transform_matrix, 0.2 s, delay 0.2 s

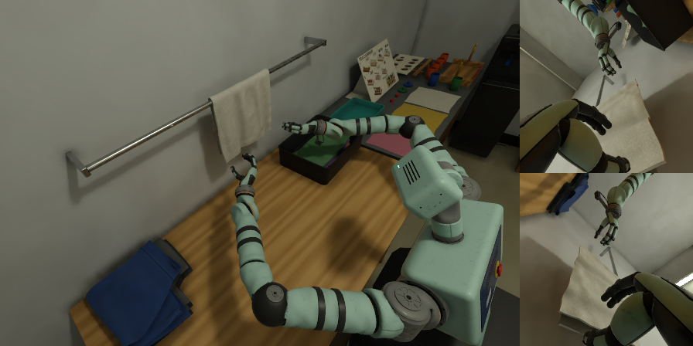R 777 -143 1053, 97 23 9, -24 90 36, 44, tips 13 11 104, 18 68 105, 3 67 105. L 767 149 1051, 97 -22 9, 24 90 -37, 44, tips 13 -11 105, 18 -67 105, 4 -67 105. Base. Camera 206 583 1644, 54 -50 -68, -74 -67 -9
right matrix: -0.003 -0.244 0.970 0.777 0.371 0.900 0.228 -0.143 -0.929 0.360 0.088 1.053; gripper: 0.044; thumb: 0.013 0.011 0.104; index: 0.018 0.068 0.105; middle: 0.003 0.067 0.105
left matrix: 0.003 0.240 0.971 0.767 -0.383 0.897 -0.221 0.149 -0.924 -0.371 0.094 1.051; gripper: 0.044; thumb: 0.013 -0.011 0.105; index: 0.018 -0.067 0.105; middle: 0.004 -0.067 0.105
base: 0.000 0.000 0.000

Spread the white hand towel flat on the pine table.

right matrix: -0.002 -0.245 0.970 0.776 0.374 0.899 0.228 -0.146 -0.928 0.363 0.089 1.052
left matrix: 0.006 0.242 0.970 0.767 -0.378 0.899 -0.222 0.146 -0.926 -0.366 0.097 1.052; gripper: 0.045; middle: 0.004 -0.068 0.105
base: 0.002 0.024 0.000
